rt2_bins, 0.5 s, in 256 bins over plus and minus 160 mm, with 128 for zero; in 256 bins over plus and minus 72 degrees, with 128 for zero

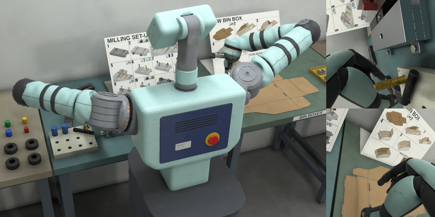R 420 -391 200, 0 0 -100, 81 -59 0, 29, tips 13 11 104, 13 68 105, 5 36 62. L 405 226 83, 38 56 -74, -82 57 0, 18, tips 13 -18 104, 13 -60 105, 5 -37 62. Base. Camera -892 449 1135, 74 -31 -60, -36 -93 4

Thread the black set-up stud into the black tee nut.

0 128 128 128 128 128 128 163 128 128 128 128 128 128 128 128 128 128 128 126 128 128 128 205 128 125 128 128 129 128 128 128 129 128 128 128
